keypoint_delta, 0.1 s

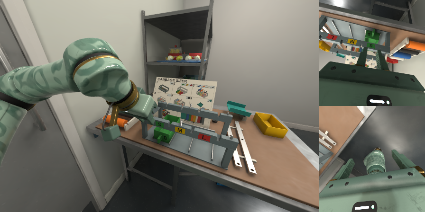R 426 163 35, 0 100 0, 57 0 -82, 110. L -41 188 296, 28 80 53, -89 1 46, 26. Base. Head 25 25. Camera 395, 0 42 91, 100 0 0

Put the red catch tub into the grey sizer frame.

R500500500 L500500500500500500500500500 B508505495
